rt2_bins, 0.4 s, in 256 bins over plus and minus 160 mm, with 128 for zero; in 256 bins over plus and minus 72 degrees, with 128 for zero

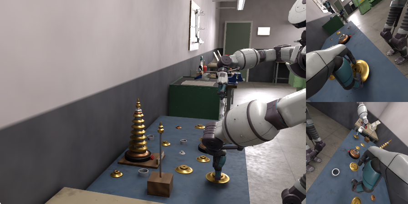R 505 -369 243, 0 3 -100, 11 99 3, 39, tips 21 17 146, 22 99 146, 9 54 92. L 482 360 38, 0 -3 -100, -2 100 -3, 22, tips 25 -30 134, 25 -89 135, 9 -56 78. Base. Camera 452 1531 603, 26 -94 -21, -96 -27 1

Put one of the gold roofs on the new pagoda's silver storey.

0 128 128 128 128 128 128 172 128 128 128 128 128 128 128 128 128 150 56 145 128 128 141 240 128 128 128 128 128 128 128 128 128 128 128 128
